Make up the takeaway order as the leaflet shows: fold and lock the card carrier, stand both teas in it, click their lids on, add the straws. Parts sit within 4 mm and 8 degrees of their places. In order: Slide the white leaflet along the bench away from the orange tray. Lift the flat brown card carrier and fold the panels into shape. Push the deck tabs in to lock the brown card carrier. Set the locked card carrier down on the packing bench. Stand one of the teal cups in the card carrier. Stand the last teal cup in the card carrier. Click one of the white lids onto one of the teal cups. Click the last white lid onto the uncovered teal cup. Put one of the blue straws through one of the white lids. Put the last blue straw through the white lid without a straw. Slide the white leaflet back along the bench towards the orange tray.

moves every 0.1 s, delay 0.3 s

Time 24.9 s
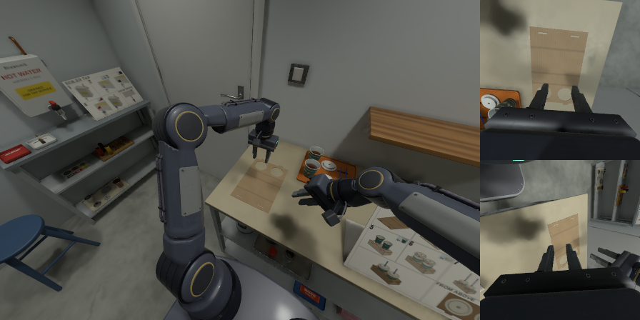C545 R544613326452577543436436543024e579532231 L522625384500600500412500548046e468548330

R495510503512503515500 L525532532
R495510503512503515500 L521527526
R495510504512503514500 L515519519
R495509504512503514500 L507509510
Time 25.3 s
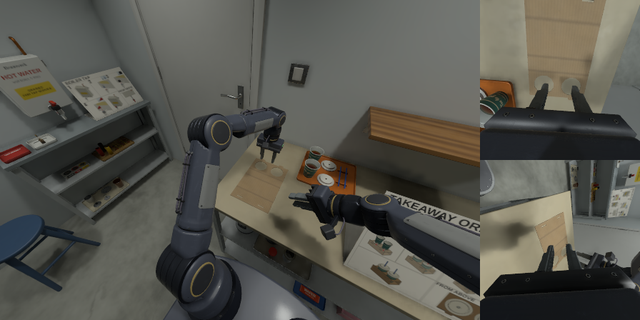C545 R541617327441558556453419534024e584534233 L533639398500600500412500548046e481562342

R495509504513503514500 L502503503
R496508503513504514500
R497508503512504513500
R499505502508503508500
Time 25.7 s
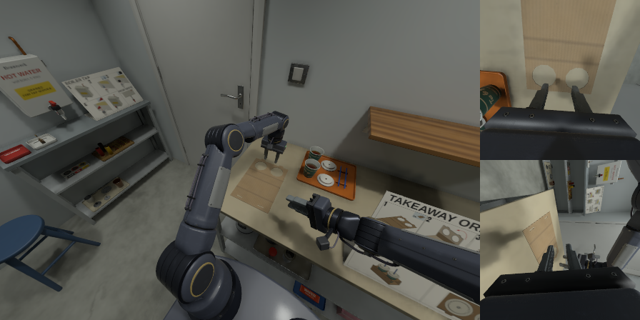C545 R539622329434535566472406522024e592539244 L537645403500600500412500548046e486569345

hold
hold
hold
hold
